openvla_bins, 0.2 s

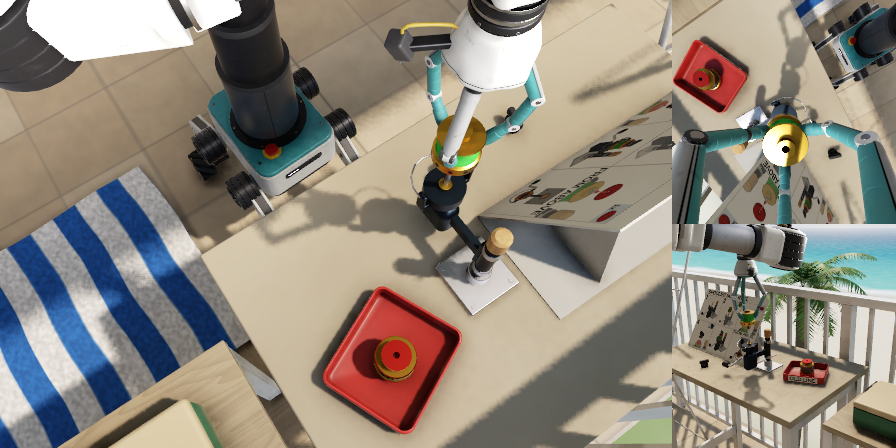R 141 -95 624, 4 37 93, 44 -84 32, 43, tips 0 -26 198, 25 15 199, -24 15 199. Camera 796, -4 -37 -93

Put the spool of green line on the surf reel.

128 129 132 128 128 128 40 128 128 128 128 128 128 128 128 128
